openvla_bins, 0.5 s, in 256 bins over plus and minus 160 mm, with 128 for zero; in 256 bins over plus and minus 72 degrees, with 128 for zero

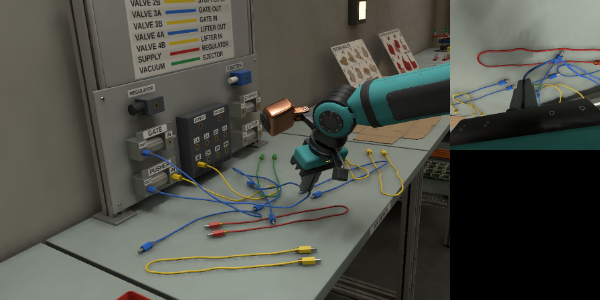R 188 82 986, -15 71 69, -89 20 -40, 3. Camera 472, -7 -95 -31

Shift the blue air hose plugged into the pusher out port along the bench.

119 72 115 122 117 121 0
